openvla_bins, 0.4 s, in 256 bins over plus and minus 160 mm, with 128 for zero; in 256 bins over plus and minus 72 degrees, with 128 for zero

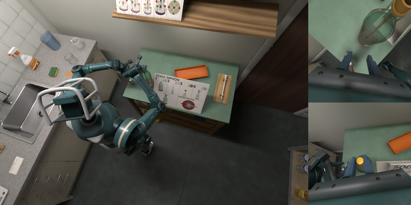R -91 -274 1210, 19 -34 92, 98 8 -17, 21. L -179 -237 1351, 50 23 84, 25 89 -39, 44. Base. Camera 1331, -13 -34 -93

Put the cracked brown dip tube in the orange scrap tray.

160 153 93 134 129 127 35 160 115 64 138 165 116 103 128 128 128
